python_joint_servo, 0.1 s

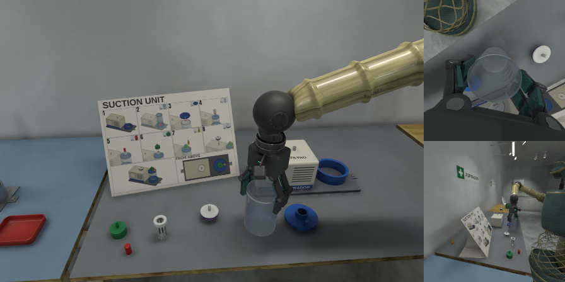R joints 118 -1 74 103 115 69 -46, 526 282 124, 0 0 -100, 63 78 0, 82. Torso joints 480. Base. Camera 30 380 597, 84 5 -54, 6 -100 -1
arm.servo_j([2.056, -0.024, 1.286, 1.789, 2.011, 1.208, -0.802])
arm.gripper.move(0.082)
torso.move(0.480)
base.move(0.000, 0.000, 0.000)

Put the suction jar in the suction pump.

arm.servo_j([2.081, 0.055, 1.303, 1.827, 2.033, 1.241, -0.838])
arm.gripper.move(0.077)
